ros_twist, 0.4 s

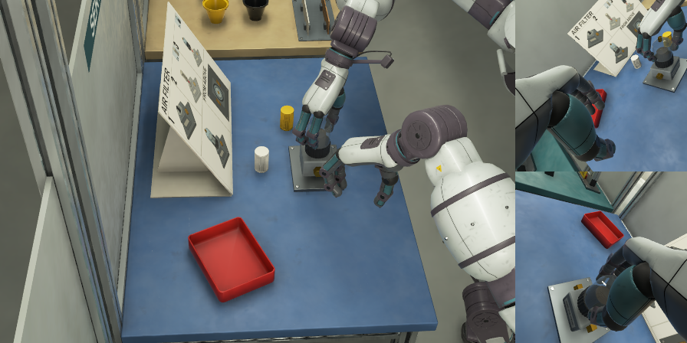R 630 35 970, 1 -1 -100, 57 82 0, 46, tips 21 24 153, 31 90 155, 6 91 155. L 546 318 1085, 0 0 -100, -93 37 1, 60, tips 21 -17 153, 30 -98 155, 6 -98 154. Camera 645 1312 2126, 7 -70 -71, -99 -11 1

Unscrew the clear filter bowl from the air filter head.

right_twist: {linear: {x: -0.001, y: -0.002, z: 0.000}, angular: {x: 0.00, y: -0.01, z: 0.25}}
right_gripper: {position: 0.049}
right_thumb: {thumb_x: -0.005, thumb_y: -0.053, thumb_z: 0.010}
right_index: {index_x: 0.004, index_y: 0.038, index_z: 0.007}
right_middle: {middle_x: -0.002, middle_y: 0.025, middle_z: 0.005}
left_twist: {linear: {x: 0.000, y: 0.000, z: 0.000}, angular: {x: 0.00, y: 0.00, z: 0.00}}
left_gripper: {position: 0.061}
left_thumb: {thumb_x: 0.000, thumb_y: 0.000, thumb_z: 0.000}
left_index: {index_x: 0.000, index_y: 0.000, index_z: 0.000}
left_middle: {middle_x: 0.000, middle_y: 0.000, middle_z: 0.000}
